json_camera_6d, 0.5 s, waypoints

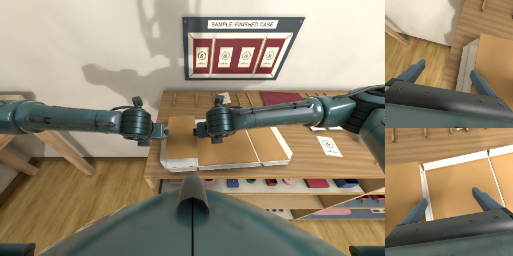R 78 19 541, 6 16 99, 99 -11 -5, 108. L -158 27 527, -15 17 97, 99 2 15, 108. Base. Head 0 48. Camera 487, 0 -67 -74
{"right": {"position": [0.078, 0.019, 0.541], "rotation": [-0.100, -0.981, 0.165, 0.993, -0.109, -0.047], "gripper": 0.108}, "left": {"position": [-0.158, 0.027, 0.527], "rotation": [-0.006, -0.985, 0.172, 0.989, 0.019, 0.147], "gripper": 0.108}, "base": [0.000, 0.000, 0.000], "head": [0.001, 0.837]}

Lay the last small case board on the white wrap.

{"right": {"position": [0.073, 0.020, 0.540], "rotation": [-0.104, -0.981, 0.165, 0.994, -0.109, -0.025], "gripper": 0.110}, "left": {"position": [-0.153, 0.026, 0.526], "rotation": [-0.009, -0.986, 0.169, 0.991, 0.014, 0.131], "gripper": 0.110}, "base": [0.000, 0.010, 0.000], "head": [-0.001, 0.837]}
